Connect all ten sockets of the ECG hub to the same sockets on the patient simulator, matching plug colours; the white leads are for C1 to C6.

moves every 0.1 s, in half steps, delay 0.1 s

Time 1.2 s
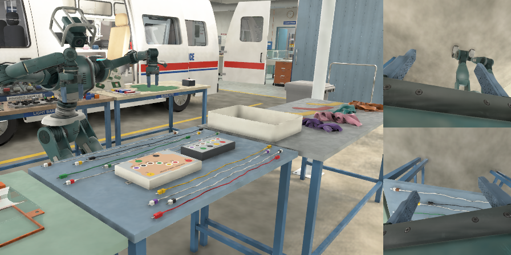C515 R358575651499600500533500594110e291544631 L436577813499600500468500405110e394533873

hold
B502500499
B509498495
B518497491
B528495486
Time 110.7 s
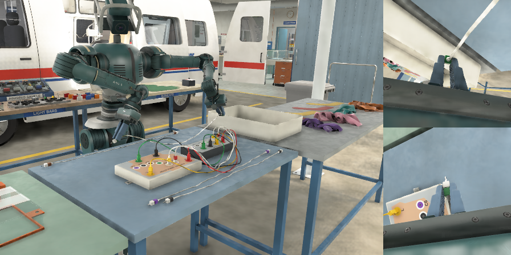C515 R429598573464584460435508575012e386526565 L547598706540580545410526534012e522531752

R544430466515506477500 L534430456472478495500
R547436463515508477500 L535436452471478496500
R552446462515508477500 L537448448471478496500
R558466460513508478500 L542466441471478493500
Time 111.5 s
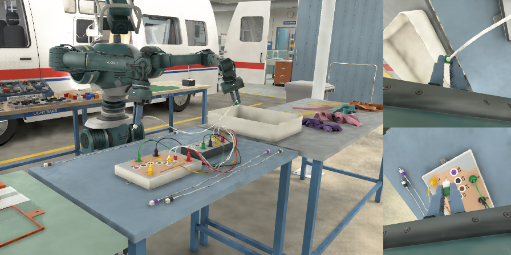C515 R453579555492598483447511584012e382520565 L564579681534592520408537488012e524525744

R568498456514506476500e527510504 L546498427469478494500
R566498458514506476500 L545498429472478495500
R563500460513508478500 L539500431472480495500
R549504477512506480500 L512504440472480495500
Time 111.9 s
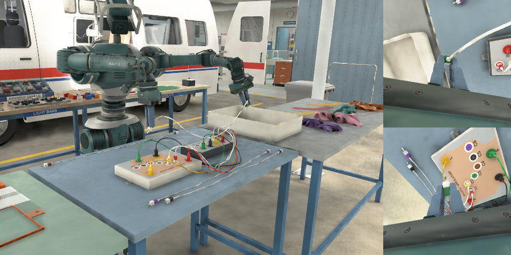C515 R467579545510599494454510588012e388522566 L574579665535594505413534465012e526525733

R536510499512506480500 L482510450474480493500
R519516523510506481500 L445516462475484495500
R505524540509506482500 L420520473478486495500
R497524549510506484500 L407526479479484497500e499510524
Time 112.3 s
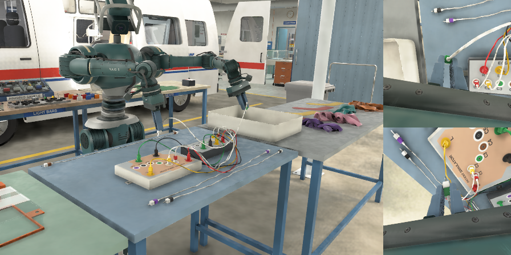C515 R474582547524597501459509591012e390527566 L567581655538592492420529447012e526528731

R495526551513504484500 L403526477480484498500e499506514
R495526551511504483500 L404526479480484498500
R495528551510506484500 L404526479479484497500
R497524549510506484500e469512497 L407526479477484498500
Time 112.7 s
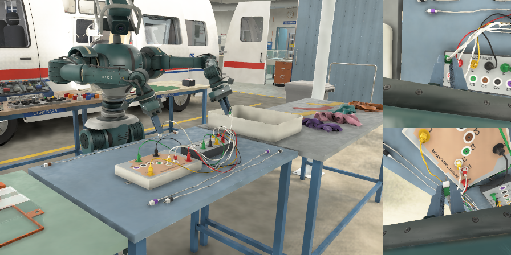C515 R473587558536593507464507593012e381531564 L545587651542589483428521434012e526530735

R496530548511504485500 L411530481477484498500
R495542541513504484500 L428542485479484497500
R493556532511506483500 L447556492479484497500
R492566522510506484500 L465566498477484498500
